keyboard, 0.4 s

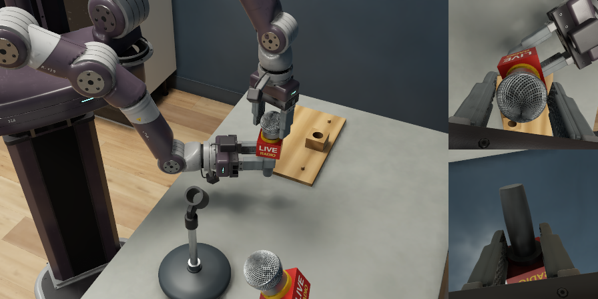R 102 789 888, 100 1 3, -3 0 100, 40. L 102 699 887, 0 100 1, -75 0 66, 62. Base. Camera 921, 0 66 75, 100 0 0

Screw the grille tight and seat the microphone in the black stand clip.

R> x10 L> d1 q50
